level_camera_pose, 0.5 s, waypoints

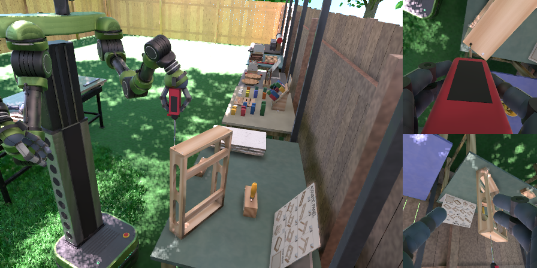R -487 497 740, 54 82 18, -39 5 92, 55, tips 0 -37 145, 12 35 146, -12 36 147. L -80 402 992, -1 100 1, 99 1 -14, 35, tips 0 25 144, 12 -27 146, -12 -27 146. Base. Camera 1867, 3 46 89, 100 -6 0
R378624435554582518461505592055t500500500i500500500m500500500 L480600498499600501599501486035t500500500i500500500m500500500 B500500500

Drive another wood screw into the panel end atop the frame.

Rt500500499 L480602498498600500599502486020t500459477i500535486m500535486
